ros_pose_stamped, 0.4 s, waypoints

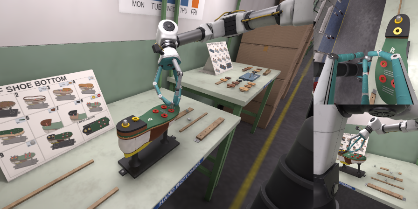R 409 32 247, -41 60 -68, 60 -39 -70, 14, tips 0 -13 198, 13 6 198, -12 5 198. Base. Camera 243 495 482, 39 -80 -45, -89 -46 5
pose: {position: {x: 0.4085, y: 0.0320, z: 0.2466}, orientation: {x: -0.830, y: -0.391, z: 0.064, w: 0.392}}
gripper: {position: 0.0142}
thumb: {thumb_x: 0.0000, thumb_y: -0.0129, thumb_z: 0.1975}
index: {index_x: 0.0129, index_y: 0.0057, index_z: 0.1983}
middle: {middle_x: -0.0125, middle_y: 0.0051, middle_z: 0.1981}
base: {forward: 0.0000, left: 0.0000, turn_left: 0.000}

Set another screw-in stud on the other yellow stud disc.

pose: {position: {x: 0.4849, y: 0.1161, z: 0.2421}, orientation: {x: -0.810, y: -0.253, z: 0.147, w: 0.508}}
gripper: {position: 0.0003}
thumb: {thumb_x: 0.0000, thumb_y: -0.0137, thumb_z: 0.1981}
index: {index_x: 0.0084, index_y: 0.0051, index_z: 0.1968}
middle: {middle_x: -0.0080, middle_y: 0.0047, middle_z: 0.1969}
base: {forward: 0.0001, left: 0.0000, turn_left: 0.000}
